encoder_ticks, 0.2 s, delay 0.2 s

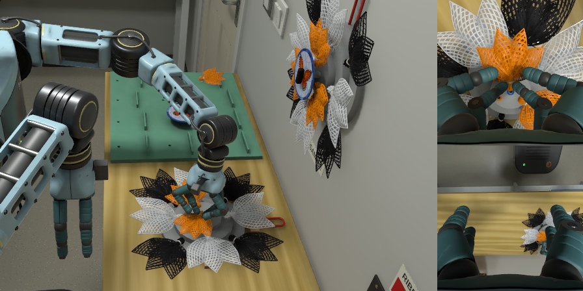R joints 3 99 38 142 -50 106 151, 249 -264 301, 0 0 -100, 0 100 0, 112, tips 19 -66 131, 19 66 131, -19 66 131, -19 -66 131. L joints 89 3 -102 62 -72 73 -155, 500 -64 78, -13 -21 -97, -87 50 0, 28, tips 19 22 109, 19 -22 109, -19 -10 130, -19 11 130. Torso joints 684. Base. Camera 323 -842 926, 20 76 -62, 98 -16 11
2084,3178,2485,3669,1479,3250,3768,112,19,-66,131,19,66,131,-19,66,131,-19,-66,131,3059,2085,892,2754,1224,2876,287,28,19,22,109,19,-22,109,-19,-10,130,-19,11,130,684,0,0,2048

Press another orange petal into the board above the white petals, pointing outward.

2084,3178,2485,3669,1479,3250,3768,112,19,-66,131,19,66,131,-19,66,131,-19,-66,131,3049,2082,888,2747,1219,2868,282,27,19,22,109,19,-21,109,-19,3,124,-19,-2,124,684,0,0,2048
